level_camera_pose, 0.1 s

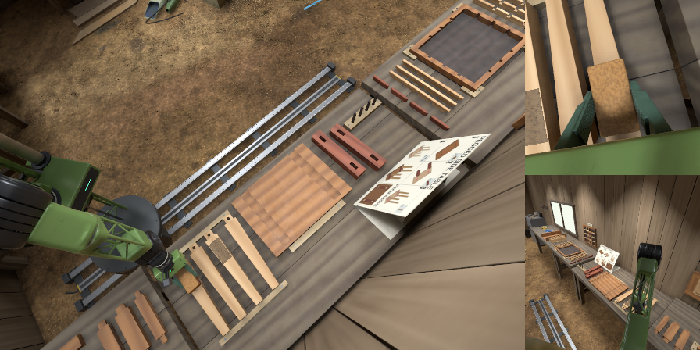R -432 1112 20, 34 85 -41, -76 0 -65, 54. Base. Camera 1157, -12 92 37, 99 13 0
R392778255534585459424500435054 B500500500

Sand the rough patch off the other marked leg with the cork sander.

R385779263534585460424500435044
